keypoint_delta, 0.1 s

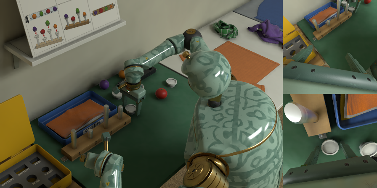R 39 1150 1405, 1 100 0, -75 1 67, 67. L -66 1039 977, -18 68 71, 97 26 -1, 110. Base. Camera 1172, 4 60 80, 100 -7 0

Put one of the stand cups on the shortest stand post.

R501500500492499508508499493 L500500500504501500495499500 B500500500
